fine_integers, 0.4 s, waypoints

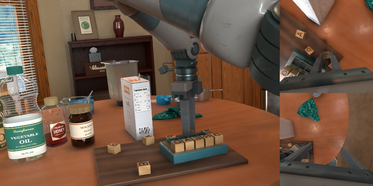R 689 75 267, 0 0 -100, 0 -100 0, 128. L 592 271 36, 0 0 -100, 81 -58 0, 28. Camera -288 476 345, 98 -7 -19, -8 -99 -8
68935,7514,26719,31395,-12,-32,12800,59180,27089,3564,-27914,-14403,-34,2829

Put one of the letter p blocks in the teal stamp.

68952,7525,26696,31405,-11,-16,12800,59129,27087,4833,-27984,-14283,-5,0
